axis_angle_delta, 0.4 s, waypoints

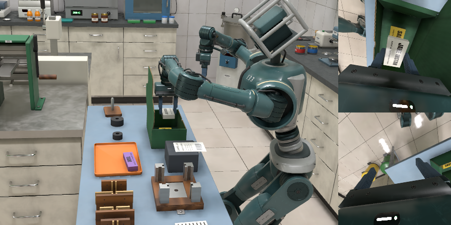R 311 -289 1038, 0 0 -100, 0 100 0, 110. L 442 18 972, -1 1 -100, 97 25 -1, 49. Base. Camera 248 1721 1656, 10 -92 -37, -99 -13 4

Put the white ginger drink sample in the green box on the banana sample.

right position: 0.0 0.0 0.0
left position: 0.1 0.2 -4.3; gripper: 4.4
base: 0.0 0.0 0.0
